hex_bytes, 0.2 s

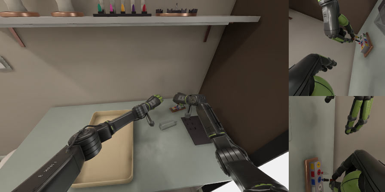R 259 538 590, 28 79 54, -85 -6 52, 0, tips 16 38 125, 17 55 126, 6 43 68, -10 42 61, -22 40 55. L 85 534 570, 13 71 69, -80 49 -35, 96, tips 15 12 123, 21 -106 124, 4 -106 125, -13 -107 122, -28 -104 102. Base. Head -8 38. Camera 610, 0 62 78, 100 0 0

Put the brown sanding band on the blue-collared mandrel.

80A80280F800800800FFB800800800800800800800800800800800800800800800800800800800800800000800800800800800800800800800800800800800800800800800800800800
